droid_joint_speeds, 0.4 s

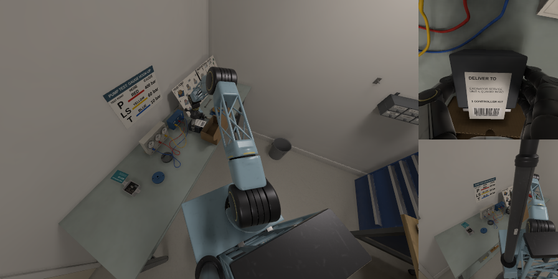R joints 12 67 15 73 -20 42 54, 869 -53 53, 1 0 -100, 71 -71 1, 116, tips 0 -72 176, 30 67 178, 0 68 178, -30 68 178. Torso joints 695. Base. Camera 10 175 988, 56 -23 -80, -38 -93 0

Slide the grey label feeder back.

[0.00, 0.01, 0.00, -0.02, 0.00, 0.01, 0.00, 0.16, 0.000, -0.019, 0.000, 0.000, 0.021, 0.000, 0.000, 0.018, 0.000, 0.000, 0.018, 0.000, -0.001, 0.000, 0.000, 0.000]
